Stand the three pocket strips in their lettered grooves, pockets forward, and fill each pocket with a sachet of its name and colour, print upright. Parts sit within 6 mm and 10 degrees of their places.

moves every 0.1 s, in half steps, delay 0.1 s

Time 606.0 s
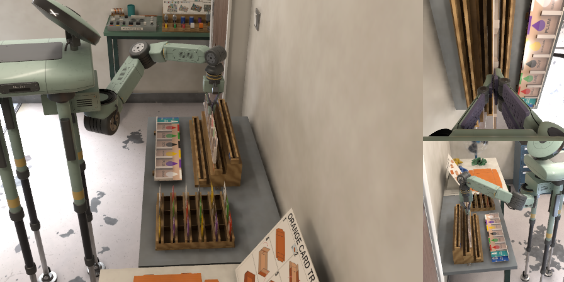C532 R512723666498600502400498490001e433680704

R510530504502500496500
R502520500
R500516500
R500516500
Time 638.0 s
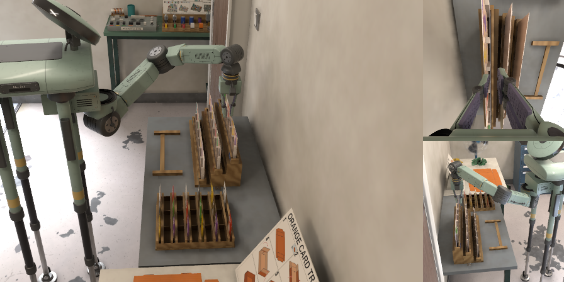C532 R526712636500600500400500490016e456676686

R507502366e556502435
R505502366e562514431
R503512370e556512427
R501524370
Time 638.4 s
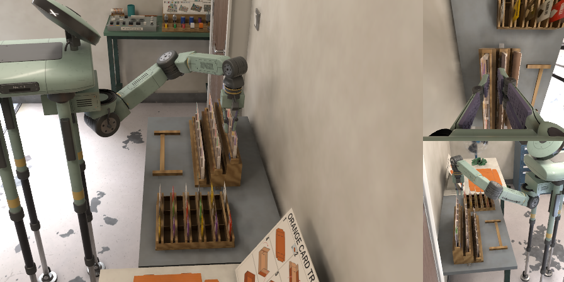C532 R527713607500600500400500490016e468677671

R495546382
R489568392
R486584400
R486590408
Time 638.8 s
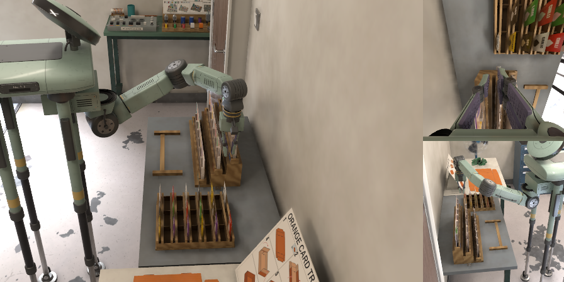C532 R525726583500600500400500490016e477681657

R490588424
R495578440
R499548468
R500518490
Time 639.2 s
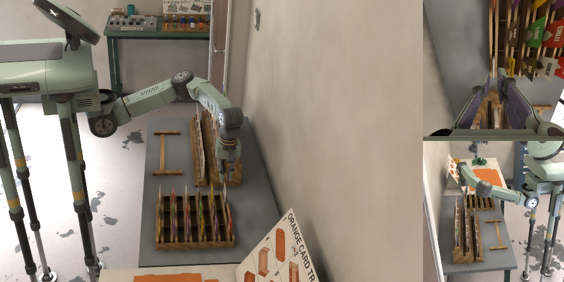C532 R523741570500600500400500490016e482688650

hold
R500498502
hold
hold
R500534500
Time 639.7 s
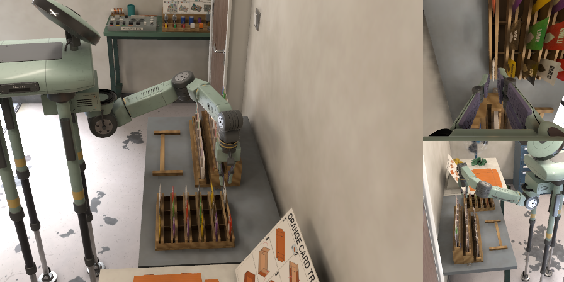C532 R523741570500600500400500490016e482688650

R500564500500502500484
R500552500
R500518500
hold
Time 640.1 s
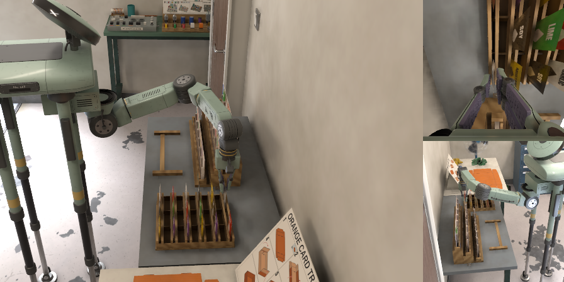C532 R524750570500600500400500491006e483692651

hold
hold
hold
hold
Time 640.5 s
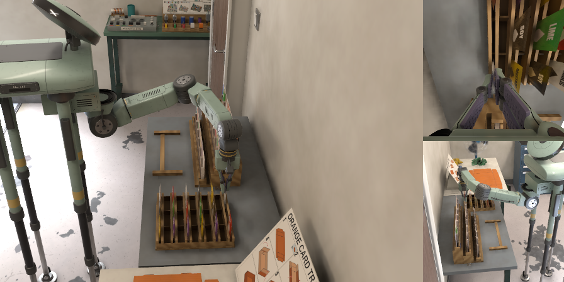C532 R523750570500600500400500491004e483692651

R500492500
R500454500
R500410500
R500382504
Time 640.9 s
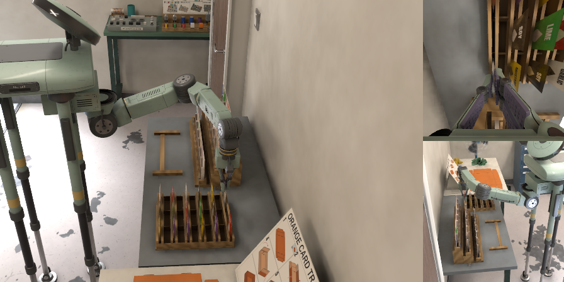C532 R523741570500600500400500491004e482688650

R502378514
R507388538498498500500
R512402564496498500500
R516414588496500500500
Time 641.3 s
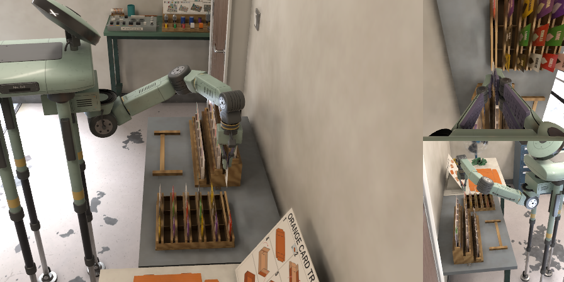C532 R524719576500600498400500490004e476678652

R516430600496500500500
R519440608494500500500
R515446610494500500500
R509460616496500500500
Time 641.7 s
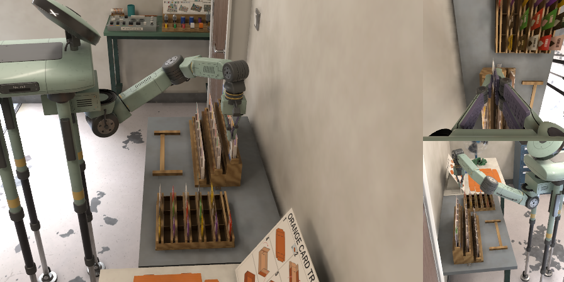C532 R528704597501600494400500491004e470675665

R503478622496500500500
R499492624496500500500
R495498626
R493500622498500500500
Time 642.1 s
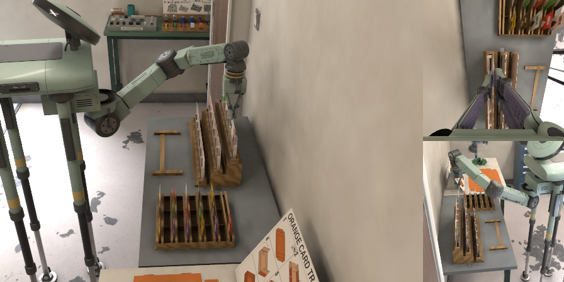C532 R528699627501599490400500491004e461677681

R493502624496500500500
R493502628496500500500
R495502626498500500500
R495500624498500500500
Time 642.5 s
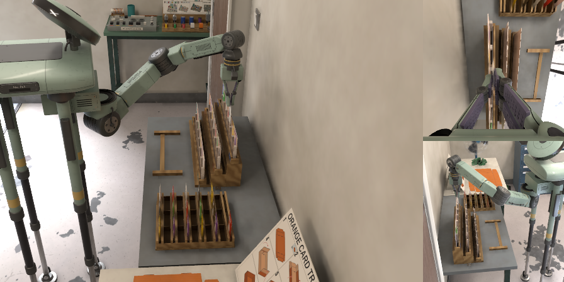C532 R527700650501599487400500491004e452681693

R495500624498500500500
R495504622498500500500
R497508622498500500500
R499514608
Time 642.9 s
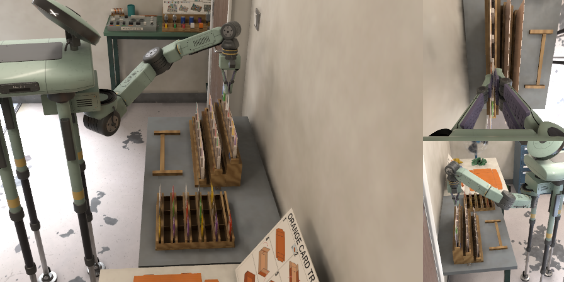C532 R526700677501599485400500491004e446684699

R502520588
R503524550
R500524518
R500516506
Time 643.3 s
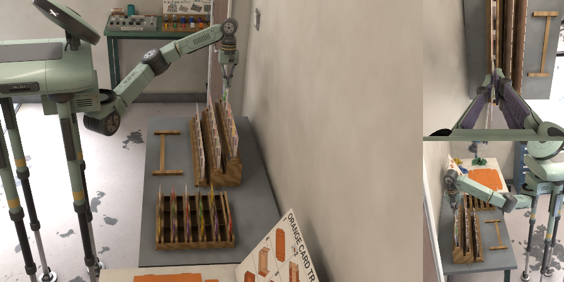C532 R526704693502599484400500491004e445686701

R500508506502500500500
R500514492514500502500
R499526476528500503500
R499542476524500501500
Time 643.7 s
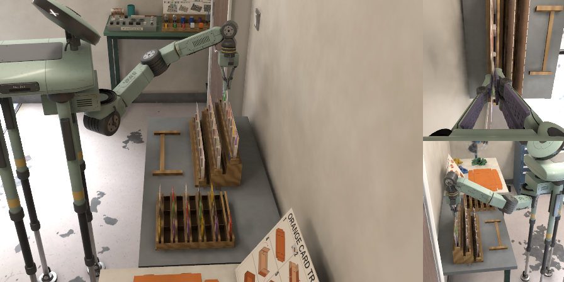C532 R526708692501600492400500491004e444686701

R500550486510500500500
R500536496502498500500
R500514498
hold
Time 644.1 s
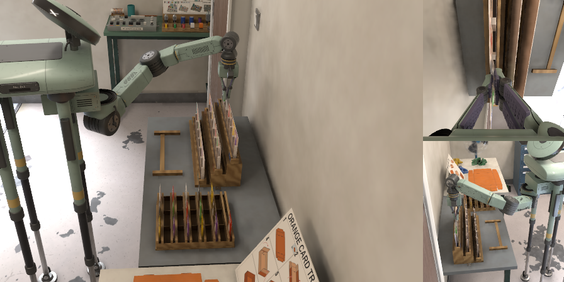C532 R525716689500600500400500490004e443688703

hold
R500500502500500500510
hold
hold
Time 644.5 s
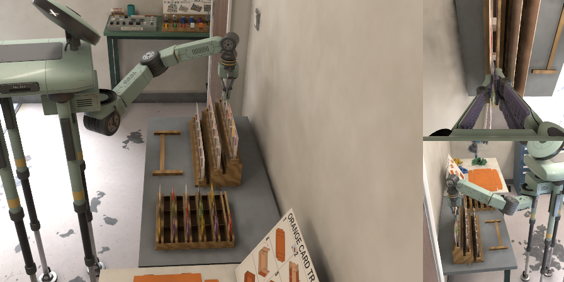C532 R525716689500600500400500490008e443688703

hold
R500496494
R499482464
R498468428
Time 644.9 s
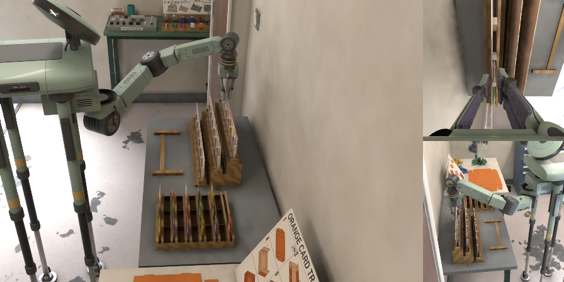C532 R525715688500600500401500490016e443687702

R500476400
R501492384
R503502378
R503502376
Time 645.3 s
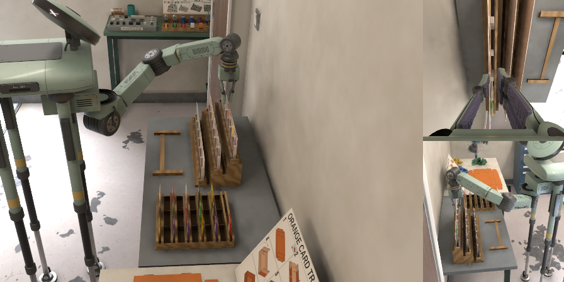C532 R525711666500600501400500490016e449684697

R503502376
R503502374
R505502374
R505500374
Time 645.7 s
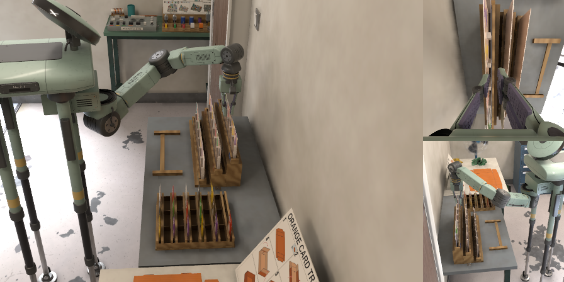C532 R526712639500600501400500490016e459681687

R503502374
R503502374
R503504376
R503508374
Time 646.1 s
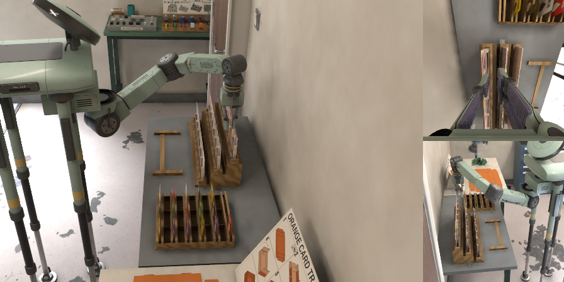C532 R527712609500600501400500490016e469679672

R501518376498502500500
R501528378
R501536382
R499542380
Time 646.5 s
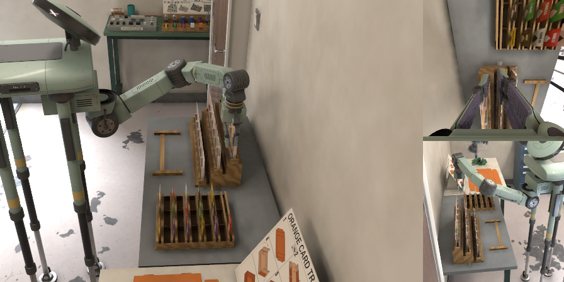C532 R527716586499600500400499491016e477680653

R499544382
R501544384
R499542384
R499544384
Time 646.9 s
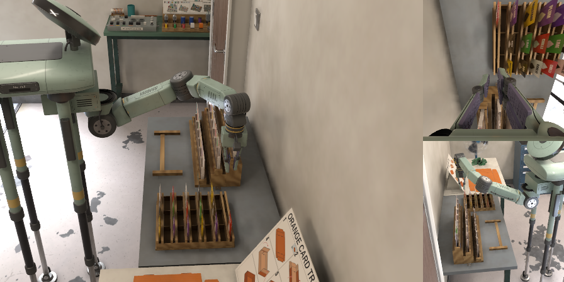C532 R527726560499600500400499491016e483685633

R501544384
R501546386
R502552406
R502554430
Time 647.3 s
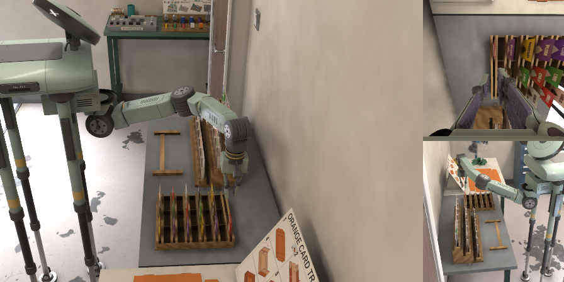C532 R527735536499600500400499491016e483691610

R503534466
R502514490
hold
hold
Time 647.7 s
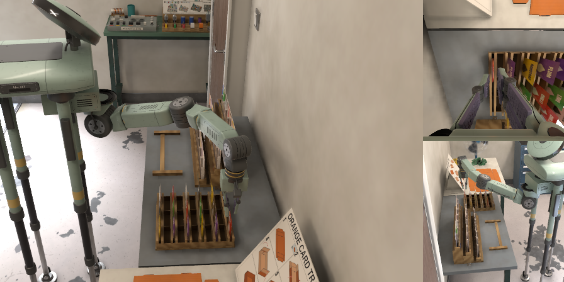C532 R527741529500600500400500491016e483694607

hold
hold
R502534500
R502562500500500500484
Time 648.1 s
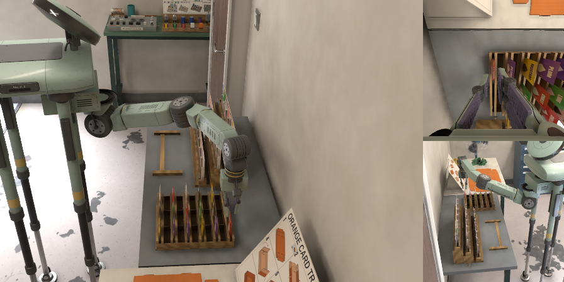C532 R527744529500600500400500491016e483695607

R500550502
R498518500
hold
R500500500
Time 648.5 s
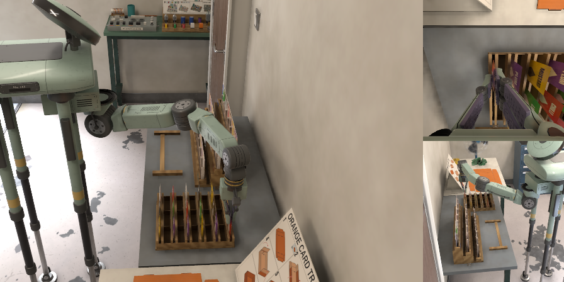C532 R527750529500600500400500491005e484698608

hold
hold
hold
R500492500
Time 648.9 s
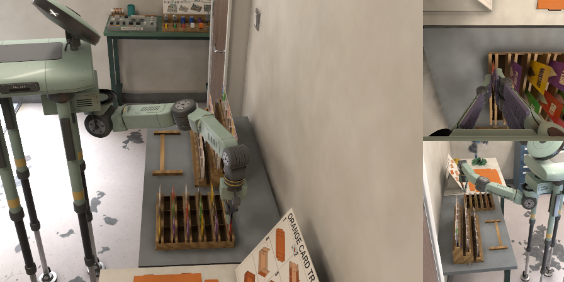C532 R527750529500600500400500491004e484698608

R500452500
R500406500
R500378502
R500376510
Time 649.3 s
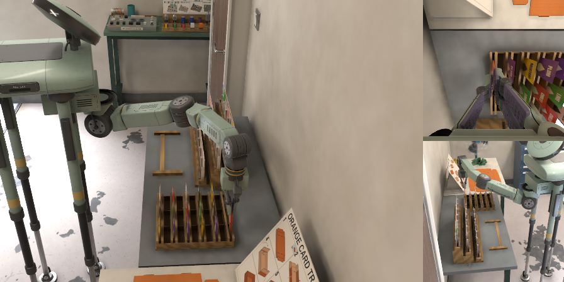C532 R527730530500600500400500491004e481691605

R501390540
R500410576498500500500
R505436608
R505458622496498500500
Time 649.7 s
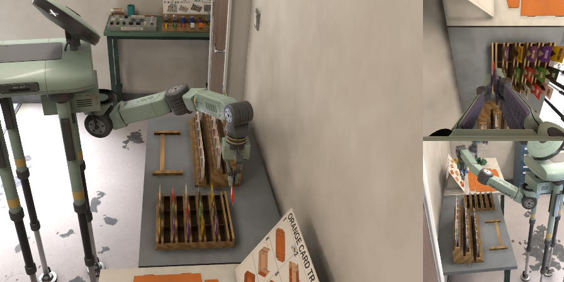C532 R528713544501600498400501491004e480681616

R503470628
R501472628498500502500
R503472628498500502500
R505472628496500502500
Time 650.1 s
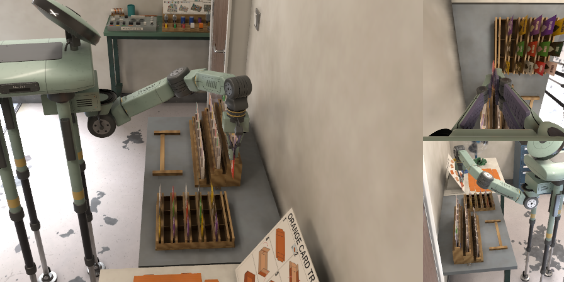C532 R528707571501600496400501490004e478677642

R503470630
R503472630498500502500e464488591
R503476630496500500500
R501482630496500500500
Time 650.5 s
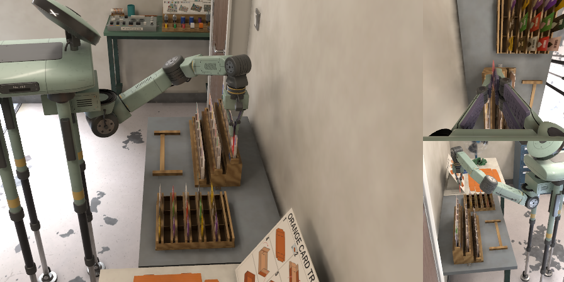C532 R529701598501600493400501490004e471675663

R499490634496500500500
R497498630496500502500
R495500632496500502500
R495500630496500500500
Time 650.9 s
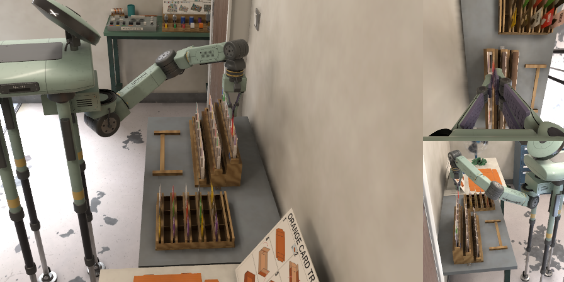C532 R528699627501599489400500490004e461678681

R495502628496500500500
R495502632496500500500
R497504630496500500500
R497506624496500500500
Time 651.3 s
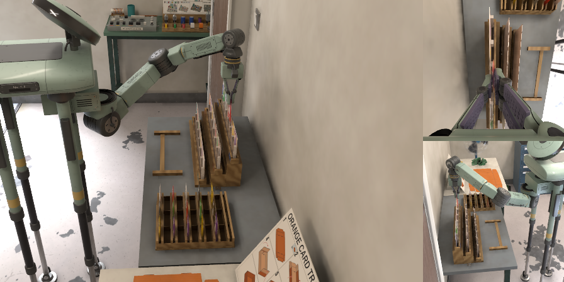C532 R527700654501599485400500491004e452682693

R501514614
R502522590
R501526554
R500522520
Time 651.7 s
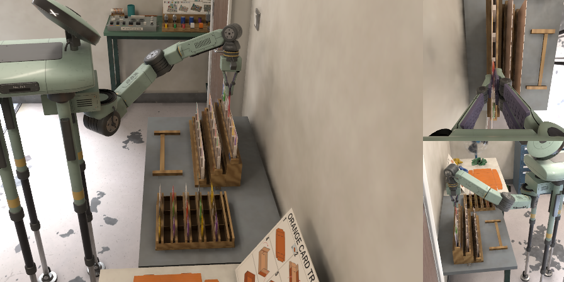C532 R527704674501599484400500490004e448686699

R500514508
R500510506502500500500
R500514492514500500500
R501524476528500501500
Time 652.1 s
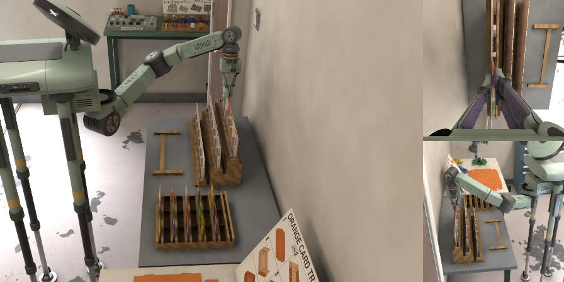C532 R527707674501599488400500490004e447686699

R499542476524500503500
R500552484512500502500
R498536498
hold
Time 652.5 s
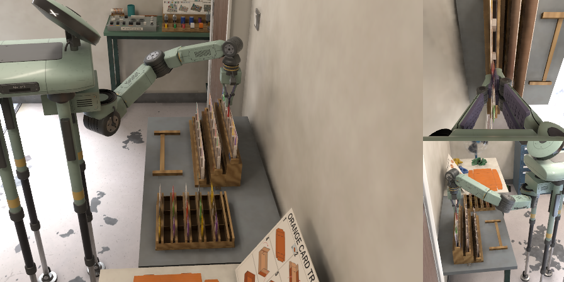C532 R527716671500600500400500490004e448687699

R500500498
hold
hold
hold
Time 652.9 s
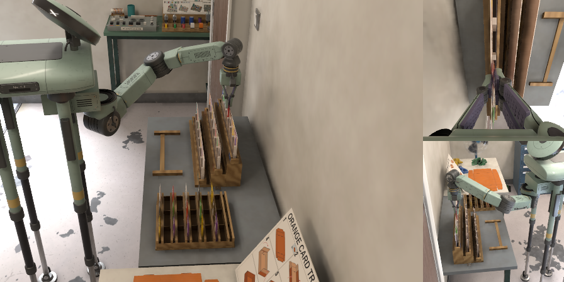C532 R527716671500600500400500490004e448687699

R500500500500500500510
hold
hold
hold
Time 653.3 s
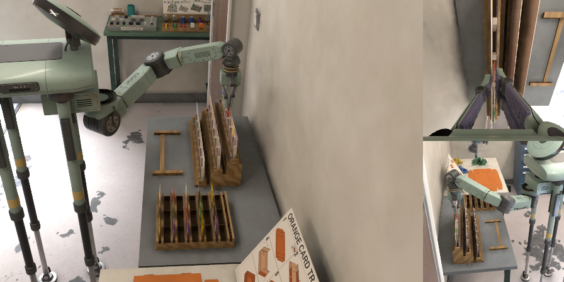C532 R527716671500600500400500490016e448687699

hold
hold
R498490480
R493474444
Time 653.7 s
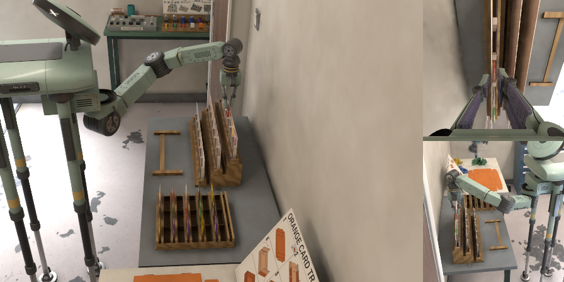C532 R527714668500600500400500490016e448687699

R492470410
R491484384
R491498374
R491502372
